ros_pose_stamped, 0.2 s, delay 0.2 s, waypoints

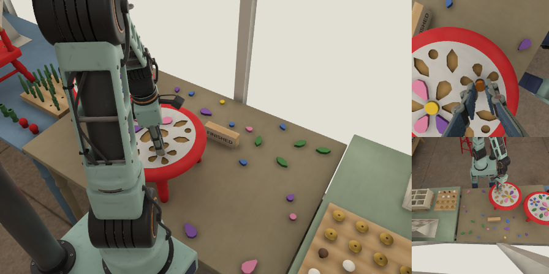R 315 178 199, 6 -5 -100, -74 -67 -1, 19. Base. Camera -148 -296 917, 57 38 -73, 55 -83 -1
pose: {position: {x: 0.3153, y: 0.1776, z: 0.1989}, orientation: {x: 0.914, y: -0.405, z: 0.038, w: 0.012}}
gripper: {position: 0.0191}
base: {forward: 0.0000, left: 0.0000, turn_left: 0.000}

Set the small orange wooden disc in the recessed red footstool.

pose: {position: {x: 0.3165, y: 0.1776, z: 0.1913}, orientation: {x: 0.914, y: -0.405, z: 0.039, w: 0.011}}
gripper: {position: 0.0000}
base: {forward: -0.0003, left: 0.0003, turn_left: 0.000}
